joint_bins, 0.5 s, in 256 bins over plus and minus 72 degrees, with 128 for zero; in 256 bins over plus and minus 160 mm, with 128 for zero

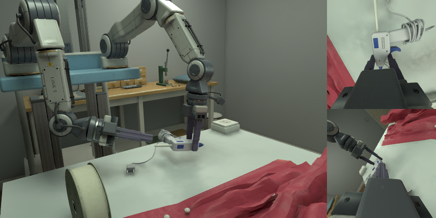R joints -9 71 102 -60 -71 63, 758 90 993, 37 89 -28, 41 -42 -81, 0. L joints 10 62 82 11 40 -121, 769 242 939, -4 -13 -99, -97 23 1, 36. Torso joints 875. Camera 1362 -214 1242, -83 50 -23, 52 85 -4

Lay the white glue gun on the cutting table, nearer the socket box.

124 123 105 88 155 175 0 128 133 136 116 112 138 84 128
